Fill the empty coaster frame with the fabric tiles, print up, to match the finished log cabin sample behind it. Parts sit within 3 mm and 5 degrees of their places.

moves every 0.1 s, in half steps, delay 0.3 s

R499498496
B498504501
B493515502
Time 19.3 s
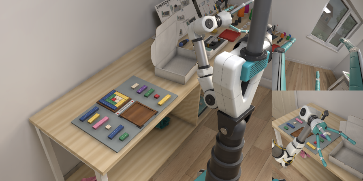C539 R630665605584507554554496416175t500404700i583548700m417548700e584738526

B486529504
B481541506
B477549508
B476551508
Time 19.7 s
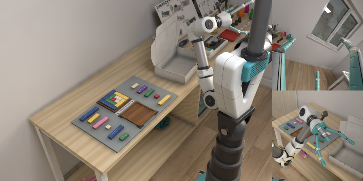C539 R628666601583508555555496417175t500404700i583548700m417548700e581738519

B477548508
B480540507
B485529505
B492516503
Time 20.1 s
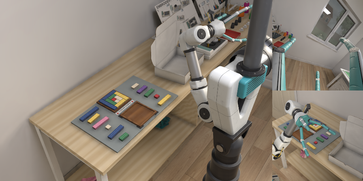C539 R612664577582507557557496418175t500404700i583548700m417548700e569738497

hold
hold
hold
hold
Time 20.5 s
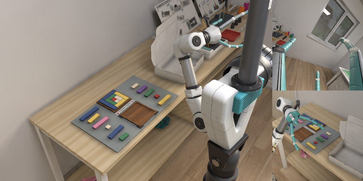C539 R608664569582507558558496419175t500404700i583548700m417548700e566738489

hold
hold
hold
hold
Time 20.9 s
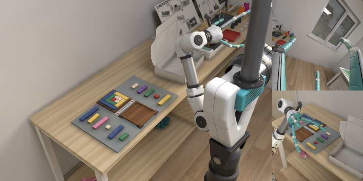C539 R610665571582507557558496418175t500404700i583548700m417548700e566738489

hold
hold
R493498495498496498500t500505500i495497500m505497500e507502503
R485500495495490497500t500511500i491495500m509495500e515504505
R470504492491482496500t500512500i490494500m510494500e520508500
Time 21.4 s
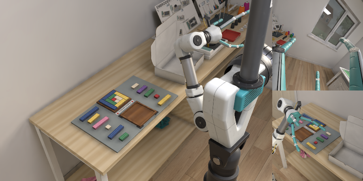C539 R609665570582507557558496418175t500404700i583548700m417548700e566738488

R455512492484472493500t500511500i491495500m509495500e514510480
R437522492477462491500t500511500i490495500m510495500e520512471
R422534491473452490500t500511500i491495500m509495500e527516465
R414546491469446489500t500511500i491494500m509494500e526516453
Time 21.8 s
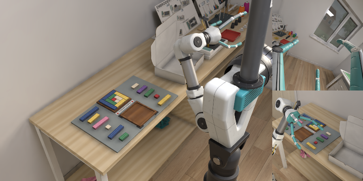C539 R605665570577508563563492423155t500416700i573542700m427542700e568739489

R410556491468444487500t500511500i491494500m509494500e519512438
R406564492466444487500t500511500i490494500m510494500e515510431
R406568492468442487500t500511500i490495500m510495500e531512454
R408574494466442487500t500511500i490495500m510495500e546514475
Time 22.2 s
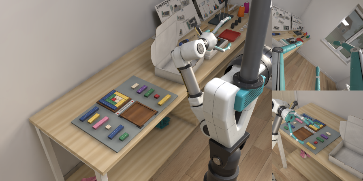C539 R588674571554517583583474451123t500433700i559534700m441534700e573742479

R409582496466442487500t500511500i490494500m510494500e545512482
R409586498466442487500t500512500i490494500m510494500e536508476
R407592498466442487500t500512500i490494500m510494500e529508473
R407596498466442487500t500512500i490494500m510494500e526506480
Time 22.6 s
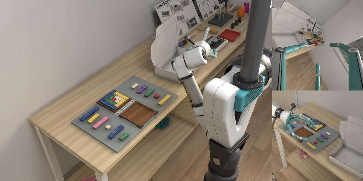C539 R569689571525532592591460489094t500448700i546527700m454527700e580744472

R408600500466442487500t500512500i489494500m511494500e525504490
R408604500466442487500t500512500i489494500m511494500e523504501
R406608502466442487500t500506500i489494500m511494500e521504512
R406614502466442487500t500506500i495497500m505497500e519504522
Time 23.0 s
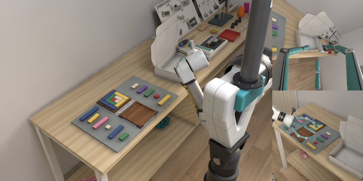C539 R551707571497550587584454530063t500464700i533519700m467519700e585745468

R405618505466442487500t500502499i499499499m501499499e516504533
R407620504467444489500t500509498i492495498m508495498e511502541
R409618506467446489500t500501500i498499500m502499500e505500548
R419606506471452490500t500505499i493496498m507496498e501498549
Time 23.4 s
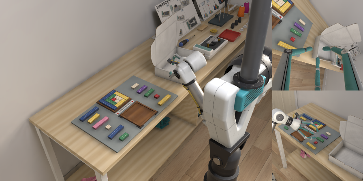C539 R532729571474567569563458565043t500473700i524514700m476514700e588746471

R433588505476458493500t500497501i503502501m497502501
R453564502483470496500
R469540501489480496500
R484520500
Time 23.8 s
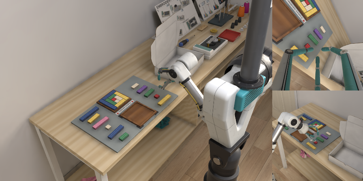C539 R517750571461580546537468587031t500477699i519511698m481511698e589746479

hold
hold
hold
hold
